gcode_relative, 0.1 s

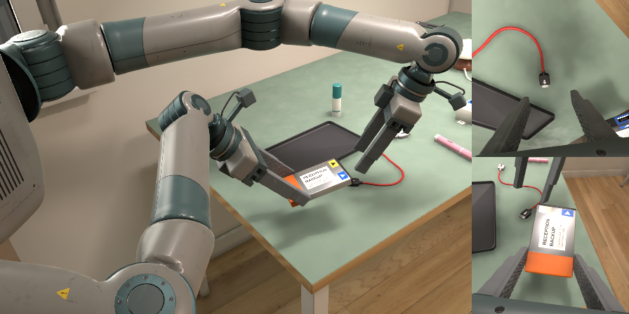R 521 314 100, 58 39 -72, 56 -83 0, 74. L 632 463 85, -44 -5 -90, 14 -99 -2, 67. Camera 685 -316 606, -34 76 -55, 93 34 -10

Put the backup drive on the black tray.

T1 G91 G1 X0.0 Y0.0 Z0.0 A0.0 B0.0 C0.0 S64.2
T2 G91 G1 X-3.8 Y-9.5 Z16.6 A1.0 B-3.2 C1.9 S71.8
